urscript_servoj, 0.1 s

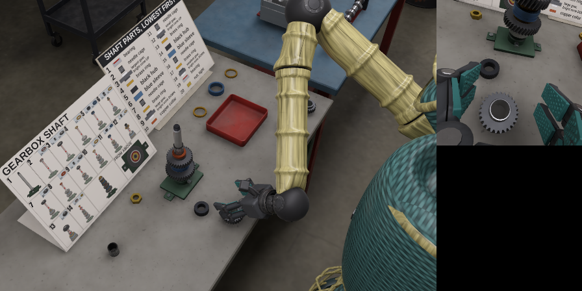R joints 117 1 68 136 58 91 138, 497 148 84, 77 1 -64, 2 -100 0, 84. Torso joints 501. Base. Camera 48 746 1223, 41 -49 -77, -77 -64 0
servoj([2.0504, 0.0121, 1.1902, 2.3711, 1.0181, 1.5941, 2.4137])
rq_move(64)
set_torso([0.501])
set_base([0.000, 0.000, 0.0000])

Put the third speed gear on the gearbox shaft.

servoj([2.0475, 0.0098, 1.1875, 2.3702, 1.0156, 1.5941, 2.4155])
set_base([0.000, 0.000, 0.0001])
